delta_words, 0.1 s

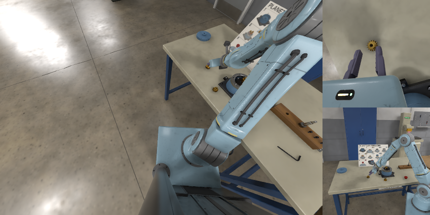R 352 510 572, -17 74 65, 97 0 25, 34. Camera 1428, 0 90 43, 100 0 0

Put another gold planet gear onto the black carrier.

R left 6 down 13 away 13 tipaway 0
